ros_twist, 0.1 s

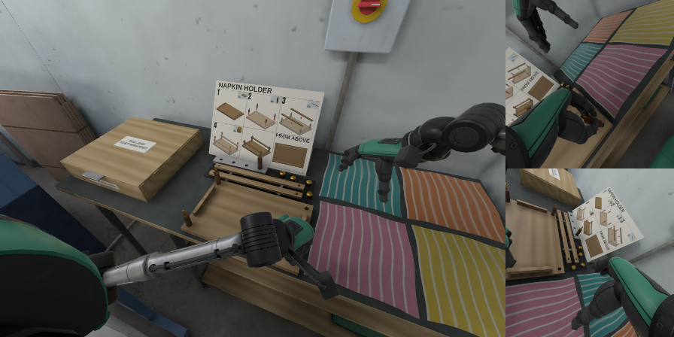R 521 -73 191, 1 -1 -100, 64 77 0, 96, tips 15 -12 123, 21 106 124, 4 106 125, -13 107 122, -28 104 102. L 347 32 77, 0 -2 -100, -94 35 0, 10, tips 15 -34 124, 23 -58 125, 6 -59 125, -11 -43 56, -22 -42 51. Base. Head 22 38. Camera 116 32 546, 68 30 -67, 37 -93 -3

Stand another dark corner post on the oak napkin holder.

right_twist: {linear: {x: 0.000, y: 0.000, z: 0.000}, angular: {x: 0.00, y: 0.00, z: 0.00}}
right_gripper: {position: 0.096}
right_thumb: {thumb_x: 0.000, thumb_y: 0.000, thumb_z: 0.000}
right_index: {index_x: 0.000, index_y: 0.000, index_z: 0.000}
right_middle: {middle_x: 0.000, middle_y: 0.000, middle_z: 0.000}
right_ring: {ring_x: 0.000, ring_y: 0.000, ring_z: 0.000}
right_little: {little_x: 0.000, little_y: 0.000, little_z: 0.000}
left_twist: {linear: {x: 0.000, y: -0.001, z: -0.017}, angular: {x: 0.00, y: 0.00, z: 0.00}}
left_gripper: {position: 0.000}
left_thumb: {thumb_x: 0.000, thumb_y: 0.000, thumb_z: 0.000}
left_index: {index_x: 0.000, index_y: 0.000, index_z: 0.000}
left_middle: {middle_x: 0.000, middle_y: 0.000, middle_z: 0.000}
left_ring: {ring_x: 0.000, ring_y: 0.000, ring_z: 0.000}
left_little: {little_x: 0.000, little_y: 0.000, little_z: 0.000}
cmd_vel: {linear: {x: 0.000, y: 0.000}, angular: {z: 0.00}}
head: {pan: 0.00, tilt: 0.00}
